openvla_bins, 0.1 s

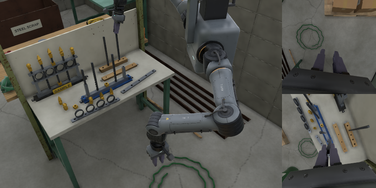R -171 -430 1767, -19 80 57, -40 -59 70, 12. L 83 329 1264, 5 75 66, -89 33 -30, 26. Base. Camera 1260, -5 -75 -66

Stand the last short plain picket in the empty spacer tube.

134 137 130 127 119 119 0 128 128 128 128 128 128 72 128 128 128
